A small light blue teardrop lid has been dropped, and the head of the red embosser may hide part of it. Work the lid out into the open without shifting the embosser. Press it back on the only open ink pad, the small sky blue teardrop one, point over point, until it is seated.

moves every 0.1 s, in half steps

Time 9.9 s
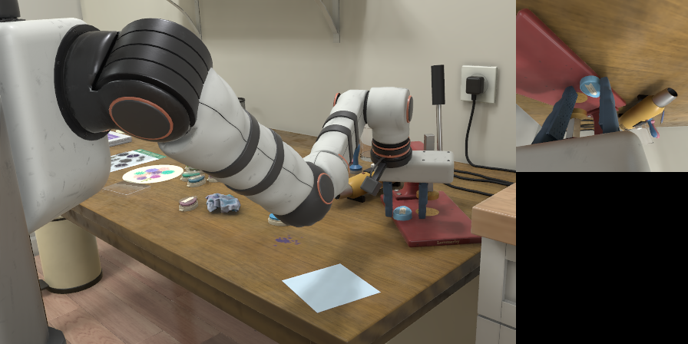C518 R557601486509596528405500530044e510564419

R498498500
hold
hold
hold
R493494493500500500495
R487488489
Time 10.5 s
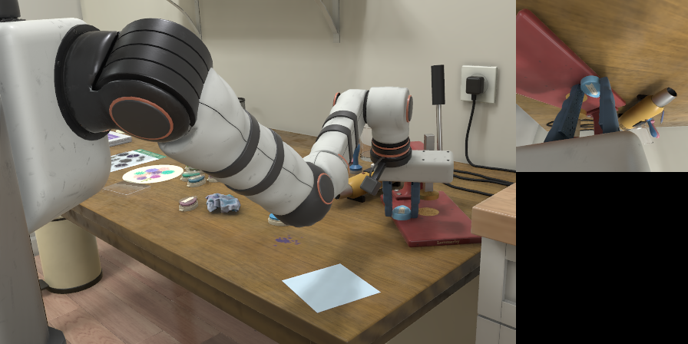C518 R556600485509596528405500530034e510564418

R477478487
R467470490
R462466496
R464464500
R476470499
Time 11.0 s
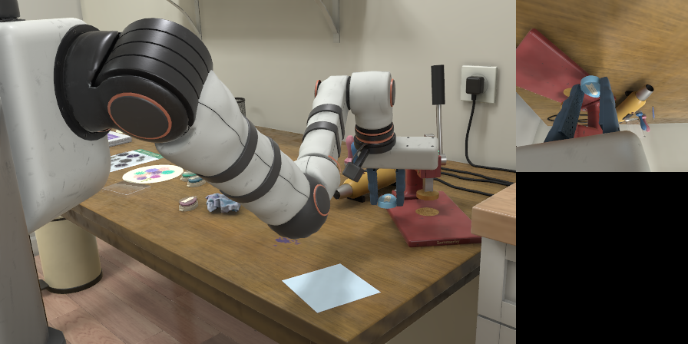C518 R549592484509596528405501531034e508567417

R486478500
hold
R498496500
hold
hold
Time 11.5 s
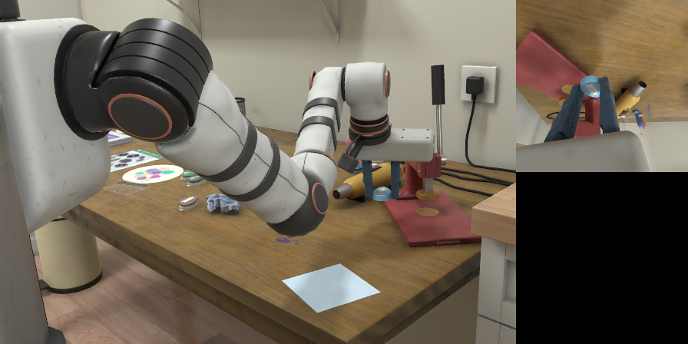C518 R547590484509596528405500530034e508566418

R479498506500502500500
R460498514500510500500
R446500520498536500500
R437502523498564502500
R437502521496580504500
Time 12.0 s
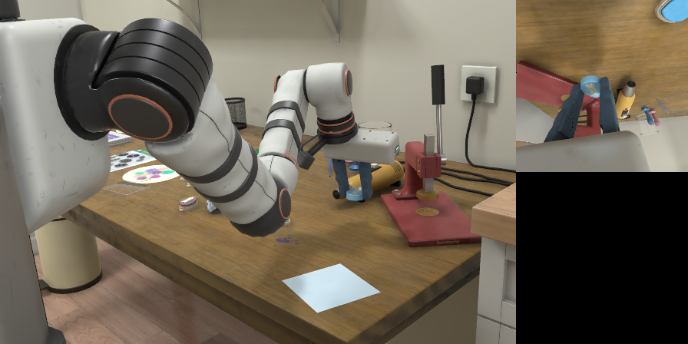C518 R535590488517596522421500562034e496569424

R444502518496588504500
R448502515498590504500
R448502513497590506500
R450502513499590506500
R450504513499590506500
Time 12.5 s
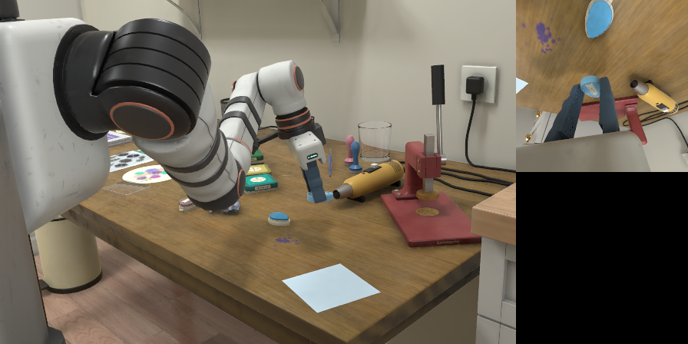C518 R521591492523597501496500600034e481563435

R450504513501590506500
R453506511503588506500
R459506510504580504500
R465506508504566504500
R475508507504546504500
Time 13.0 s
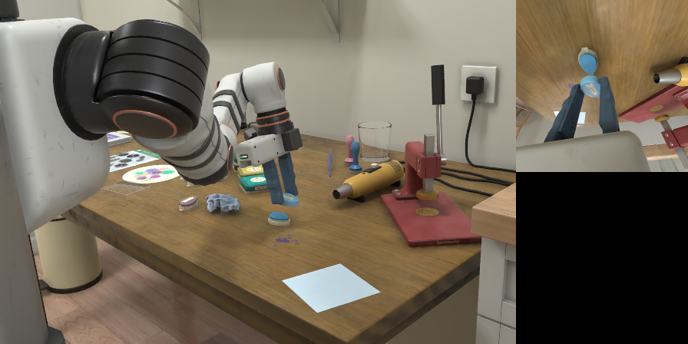C518 R510593495515598488564499577034e477555441

R485508504502526502500
R494504501502512502500
hold
R498500498500502500500
hold
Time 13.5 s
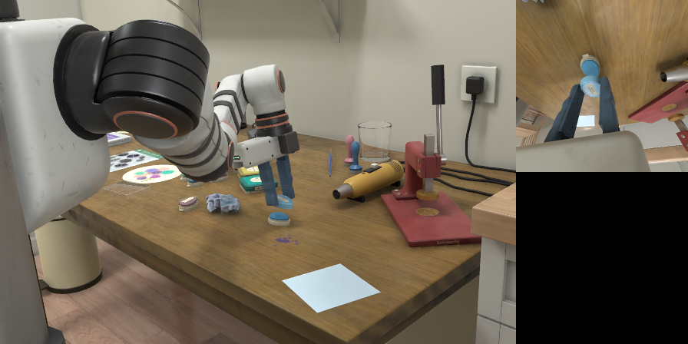C518 R509594496513598487571500570034e477554442

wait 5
R498498498
hold
hold
R494508503500498500500
R491518507500496500500
R491522507500496500500
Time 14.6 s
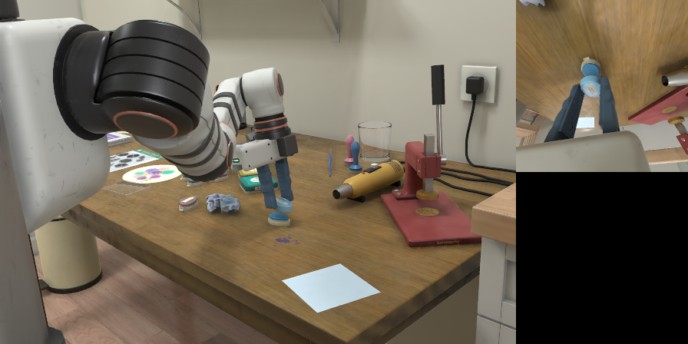C518 R508595496513598487570500571034e477554442

R494522503
R496516500
R498510500500500500490
R496506502
R496502502500500498500
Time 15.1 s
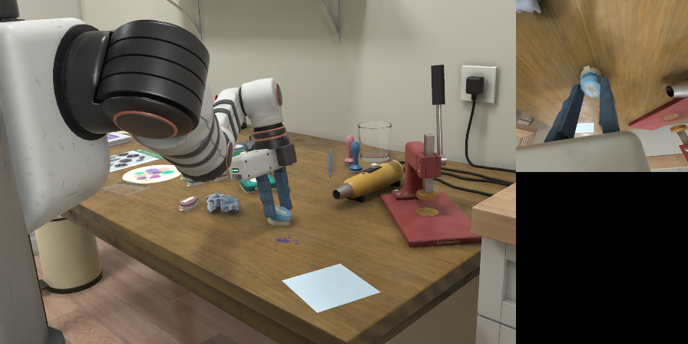C518 R507600497513598487569500572033e477554442

R496504502498500496500
R496506500495500493500
R498508500491500491500
R498510500491500491500
R498512500493498493500
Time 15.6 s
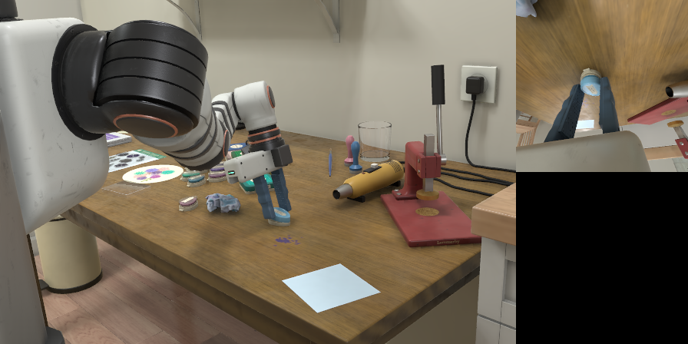C518 R507601497520596481569499572033e476550444

R498514500494498495500
R498518500
R498524500
R498526500
R498520498
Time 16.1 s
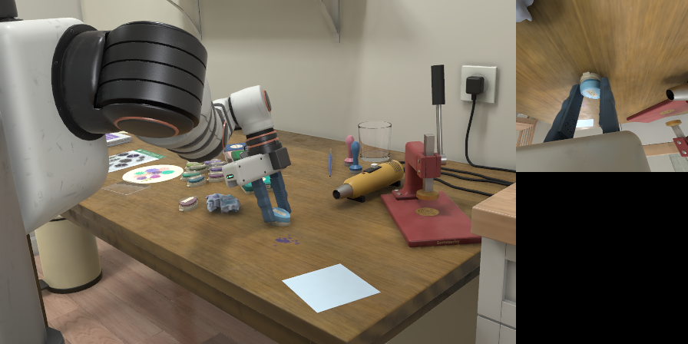C518 R507603497522595479569500573034e476547445

hold
R498518500
hold
hold
R498510498
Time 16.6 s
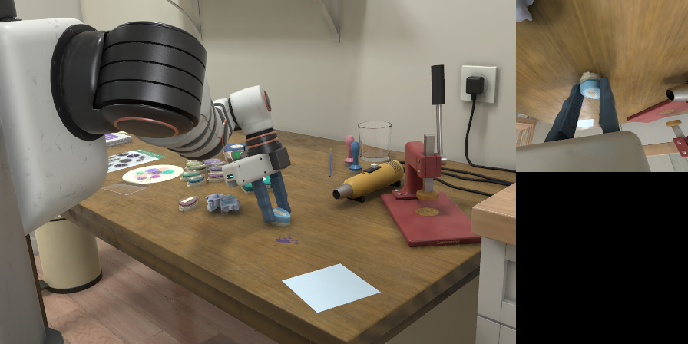C518 R507603497522595479569500573033e476547445

R498502498
R496498500
R494496501
hold
R498498500
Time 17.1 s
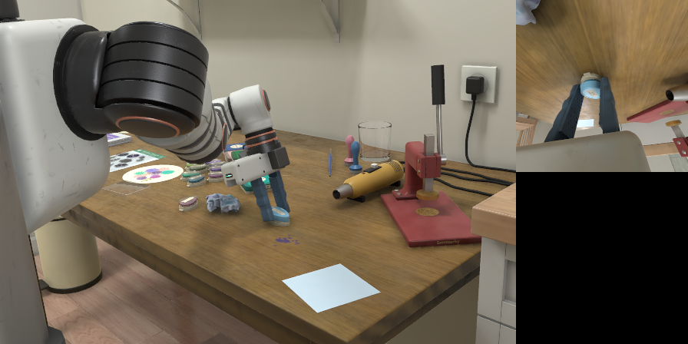C518 R506602498522595479569500573033e475548445

R498502500
R498506498
R498510498
R498514498
R500518498
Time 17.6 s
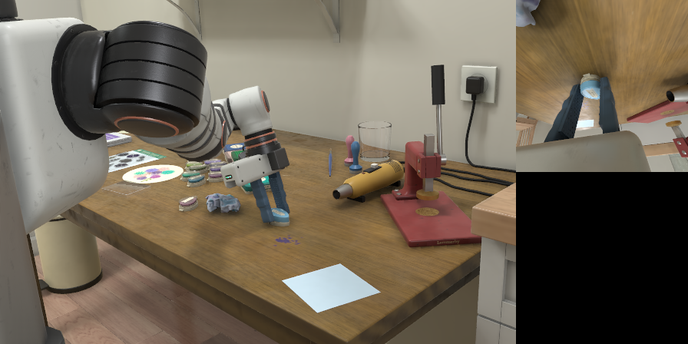C518 R506603498523595479569500573033e476547445

R500522498
hold
R498518498
hold
hold
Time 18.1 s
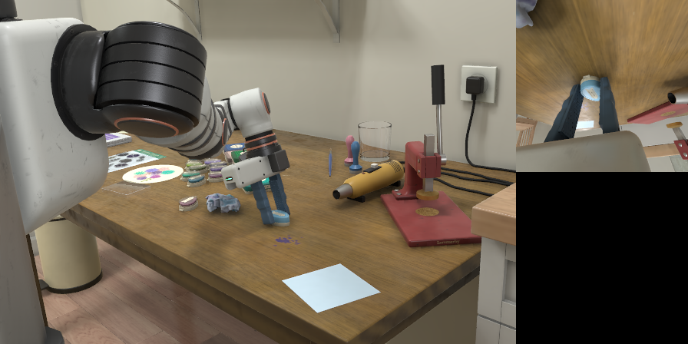C518 R506604498522595479569500573033e476546445

R498508498
R498502498
R498500498
R500498498500502500516
hold
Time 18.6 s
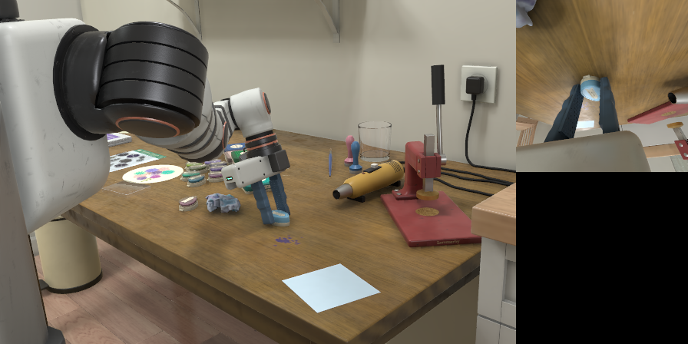C518 R507604498522595479569500572033e476547445

R498498500
hold
hold
hold
R500496498
R500486500
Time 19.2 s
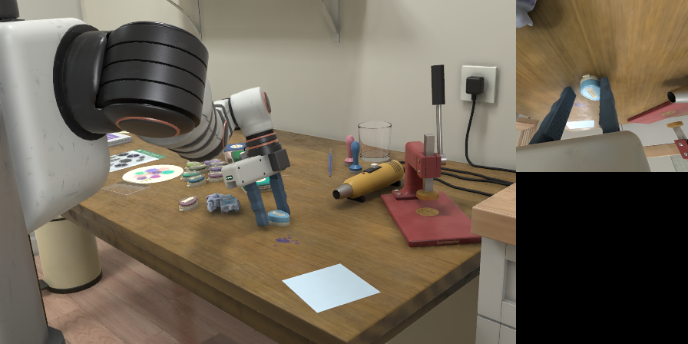C518 R507603498522595479569500572050e476547445

R500474502
R497454506
R495436506
R491426507
R489426507
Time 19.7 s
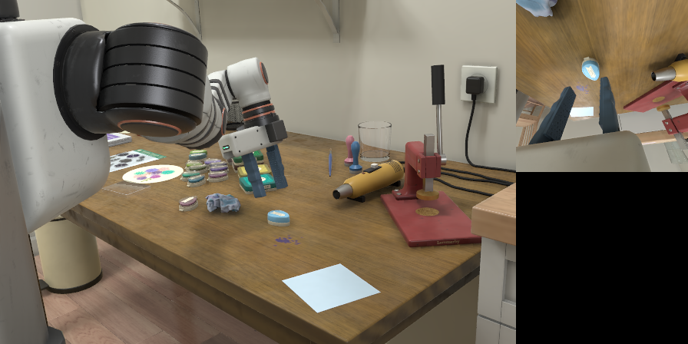C518 R506588500522595479569500572050e475543447

R491444507
R493466505
R496484502
R496494498
hold
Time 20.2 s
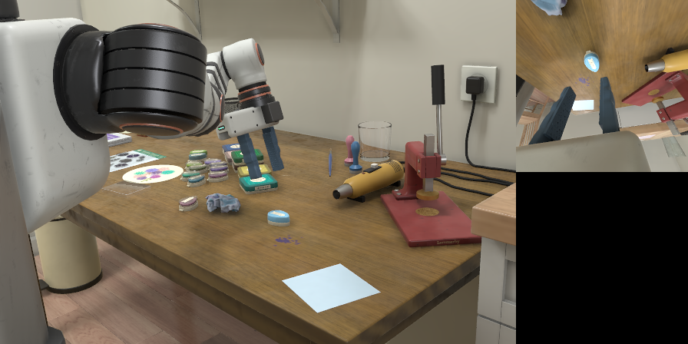C518 R505581501522595479569500572050e475538448

hold
hold
hold
hold
hold
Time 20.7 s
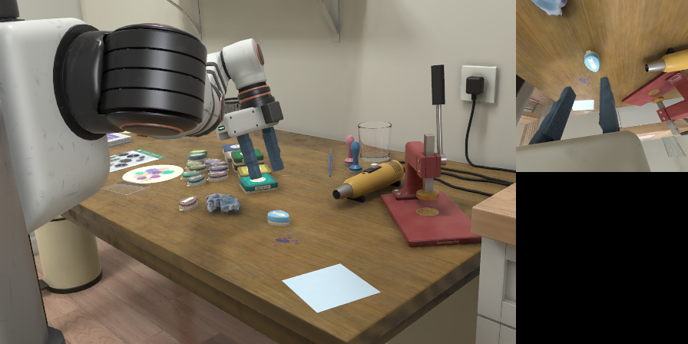C518 R505581501522595479569500572050e475538448

hold
hold
hold
hold
hold
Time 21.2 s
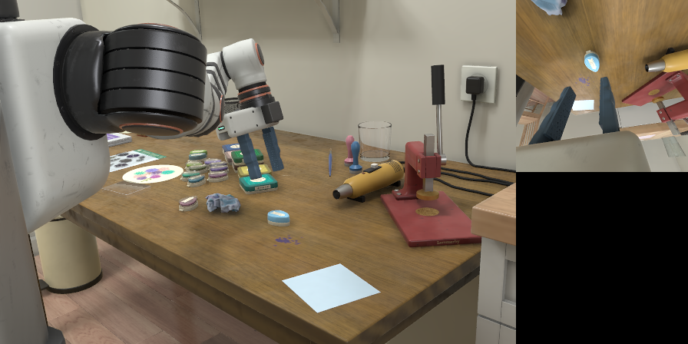C518 R505581501522595479569500572050e475538448

done
